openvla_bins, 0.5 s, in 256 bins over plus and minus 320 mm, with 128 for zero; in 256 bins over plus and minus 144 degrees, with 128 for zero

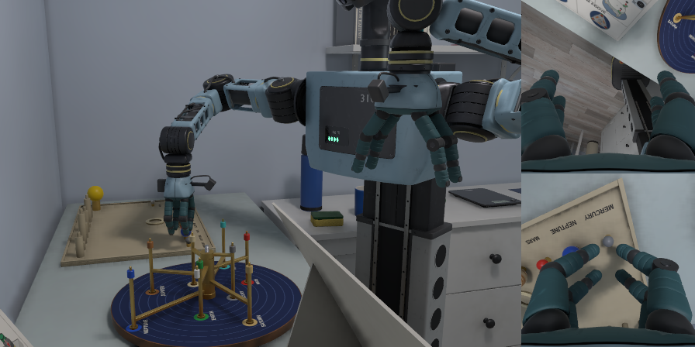R -200 135 1251, 0 98 21, -9 21 -97, 18, tips 19 -17 131, 19 17 131, -19 17 130, -19 -16 130. L 205 -7 712, 0 98 21, -70 -14 70, 112, tips 19 66 131, 19 -66 131, -19 -66 131, -19 66 131. Base. Camera 448, 0 -98 -21

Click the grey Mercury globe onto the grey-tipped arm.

128 135 129 128 128 128 51 128 128 128 128 128 128 128 128 128 128 128 128 128 128 128 128 128 128 255 128 128 128 128 128 128 128 128 128 128 128 128 128 128 128
